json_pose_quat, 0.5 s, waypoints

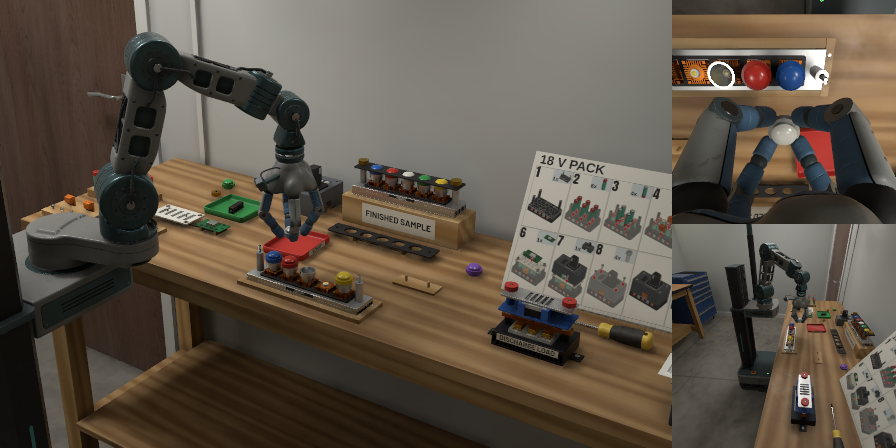R 372 -357 111, 0 0 -100, 71 70 0, 31, tips 0 -25 156, 24 0 157, 0 25 157, -25 0 157. Base. Camera -1007 -1400 875, 76 51 -40, 56 -83 0
{"arm": {"position": [0.372, -0.357, 0.111], "rotation": [0.001, 0.386, 0.922, 0.002], "gripper": 0.031, "thumb": [0.000, -0.025, 0.156], "index": [0.024, 0.000, 0.157], "middle": [0.000, 0.025, 0.157], "ring": [-0.025, 0.000, 0.157]}, "base": [0.000, 0.000, 0.000]}

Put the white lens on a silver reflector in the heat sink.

{"arm": {"position": [0.321, -0.431, 0.093], "rotation": [0.001, 0.387, 0.922, 0.000], "gripper": 0.016, "thumb": [0.000, -0.017, 0.153], "index": [0.012, 0.000, 0.151], "middle": [0.000, 0.012, 0.151], "ring": [-0.013, 0.000, 0.151]}}
